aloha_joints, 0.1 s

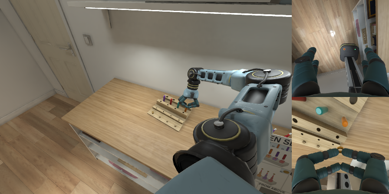R joints 61 103 -85 82 -70 81 -56, 264 -594 111, -14 24 -96, -86 -52 0, 5, tips 19 -10 109, 19 10 109, -19 7 108, -19 -7 108. L joints 116 42 -101 86 -71 98 -47, 509 213 341, 0 0 -100, 0 -100 0, 112, tips 19 66 131, 19 -66 131, -19 -66 131, -19 66 131. Torso joints 726. Base. Head -46 41. Camera 112 -62 634, 52 -54 -66, -72 -70 0
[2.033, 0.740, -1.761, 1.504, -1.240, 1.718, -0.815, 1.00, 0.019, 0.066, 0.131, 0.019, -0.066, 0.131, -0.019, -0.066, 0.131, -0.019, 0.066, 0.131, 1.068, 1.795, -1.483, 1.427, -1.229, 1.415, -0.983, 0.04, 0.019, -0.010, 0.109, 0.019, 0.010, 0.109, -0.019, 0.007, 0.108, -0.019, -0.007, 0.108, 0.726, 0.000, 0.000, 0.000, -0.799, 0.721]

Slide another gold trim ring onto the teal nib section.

[2.031, 0.740, -1.762, 1.505, -1.242, 1.716, -0.814, 1.00, 0.019, 0.066, 0.131, 0.019, -0.066, 0.131, -0.019, -0.066, 0.131, -0.019, 0.066, 0.131, 1.088, 1.939, -1.559, 1.445, -1.242, 1.444, -1.291, 0.00, 0.019, -0.009, 0.108, 0.019, 0.007, 0.108, -0.019, 0.006, 0.108, -0.019, -0.005, 0.107, 0.727, 0.000, 0.000, 0.000, -0.797, 0.721]
